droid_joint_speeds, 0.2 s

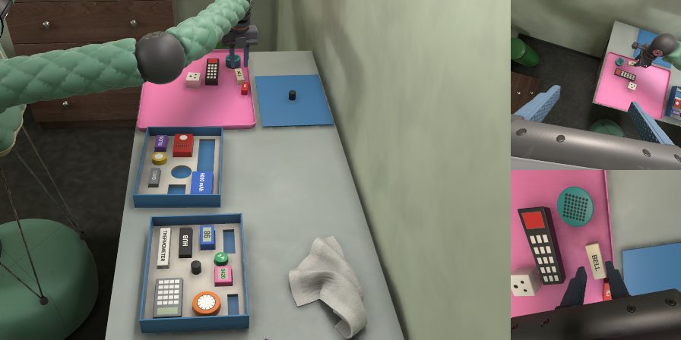R joints 101 10 -103 78 -78 82 -25, 844 142 63, 0 -1 -100, 100 2 0, 31. L joints 137 68 -91 117 105 -103 50, 584 386 478, 43 0 -90, 0 -100 0, 110. Torso joints 545. Base. Camera 659 -1447 966, 12 75 -65, 99 -14 2

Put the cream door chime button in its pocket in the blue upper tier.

[-0.01, 0.01, 0.01, 0.00, 0.01, -0.01, -0.03, 0.72, 0.00, 0.00, 0.00, 0.00, 0.00, 0.00, 0.00, 0.00, 0.000, 0.000, 0.000, 0.00]
